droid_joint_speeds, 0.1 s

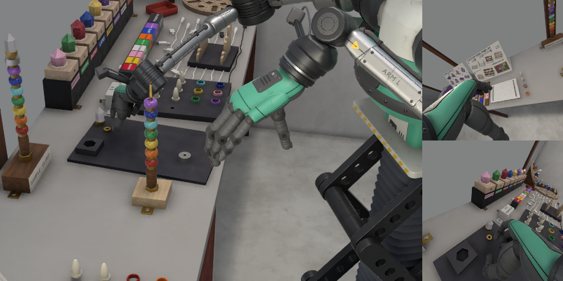R joints 68 45 -85 79 34 -86 142, 582 -359 859, 35 -1 -94, -5 -100 0, 20, tips 17 22 107, 17 71 108, 7 44 74, -10 41 65, -21 39 59. L joints 88 74 -58 127 76 -89 49, 432 250 1174, 0 0 -100, -100 0 0, 96, tips 15 12 123, 21 -106 124, 4 -106 125, -13 -107 122, -28 -104 102. Torso joints 311. Base. Camera 712 1075 1751, -21 -81 -55, -97 23 4

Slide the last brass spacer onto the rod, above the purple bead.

[-0.09, -0.30, 0.09, -0.72, 0.05, 0.04, 0.14, 0.79, 0.000, 0.000, 0.000, 0.000, 0.000, 0.000, 0.000, 0.000, 0.000, 0.000, 0.000, 0.000, 0.000, 0.000, 0.000, 0.00, 0.00, 0.00, 0.00, 0.00, 0.00, 0.00, 0.00, 0.000, 0.000, 0.000, 0.000, 0.000, 0.000, 0.000, 0.000, 0.000, 0.000, 0.000, 0.000, 0.000, 0.000, 0.000, 0.000, 0.000, 0.000, 0.00]
